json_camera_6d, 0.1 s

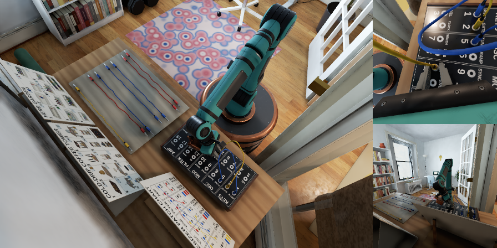R 151 140 1088, 45 57 69, -38 82 -43, 22. Base. Camera 1113, 6 -44 -89
{"arm": {"position": [0.151, 0.140, 1.088], "rotation": [0.807, 0.065, -0.588, -0.378, 0.821, -0.428], "gripper": 0.022}, "base": [0.000, 0.000, 0.000]}

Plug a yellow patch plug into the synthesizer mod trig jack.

{"arm": {"position": [0.151, 0.140, 1.088], "rotation": [0.806, 0.065, -0.588, -0.378, 0.821, -0.427], "gripper": 0.027}, "base": [0.000, 0.000, 0.000]}
